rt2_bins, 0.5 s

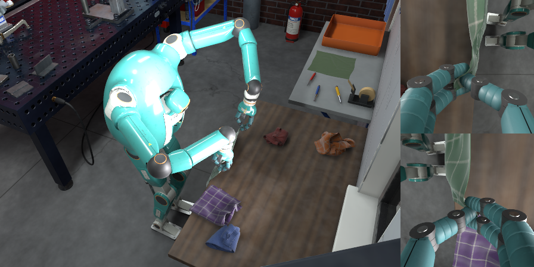R 415 -130 881, -14 8 -99, 99 2 -14, 0, tips 0 2 141, 12 5 146, -12 0 144. L 413 152 883, -14 -15 -98, -99 2 14, 0, tips 0 0 141, 12 -5 146, -12 -1 144. Base. Camera 805 -1054 2078, -33 63 -70, 90 42 -4

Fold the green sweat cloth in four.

0 143 128 125 128 133 128 255 128 128 128 128 128 128 128 128 128 142 128 125 128 132 128 255 128 128 128 128 128 128 128 128 128 128 128 128
